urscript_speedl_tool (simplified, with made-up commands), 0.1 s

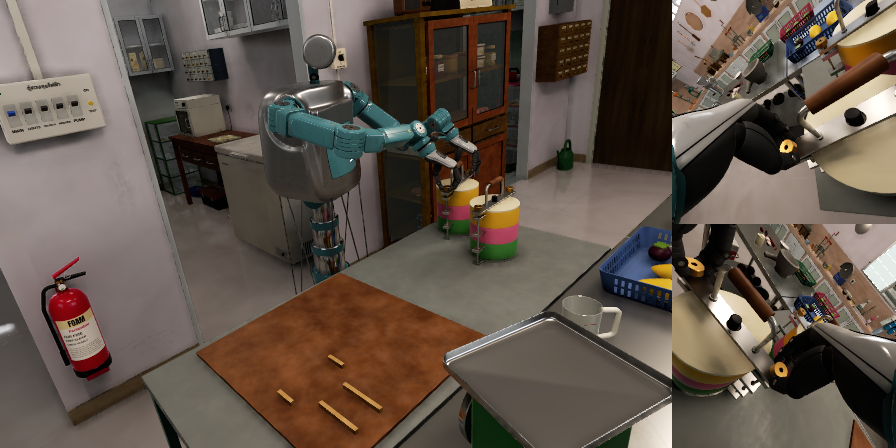R 332 514 1472, 0 100 0, 92 0 -39, 18, tips 15 32 124, 24 65 125, 7 64 125. L 448 514 1635, 0 100 1, -92 0 39, 17, tips 16 -31 124, 24 -62 125, 5 -63 125. Base. Camera 714, -4 38 92, 99 11 0

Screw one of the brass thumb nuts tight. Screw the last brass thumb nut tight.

right: speedl(in_tool([-0.003, 0.004, -0.005, -0.04, 0.01, 2.06]), a=5)
right: rq_move(248)
right: set_thumb([0.000, 0.000, 0.000])
right: set_index([0.000, 0.000, 0.000])
right: set_middle([0.000, 0.000, 0.000])
left: speedl(in_tool([0.000, 0.004, 0.001, -0.02, 0.01, 2.05]), a=5)
left: rq_move(248)
left: set_thumb([0.000, 0.000, 0.000])
left: set_index([0.000, 0.000, 0.000])
left: set_middle([0.000, 0.000, 0.000])
set_base([0.000, 0.000, 0.00])
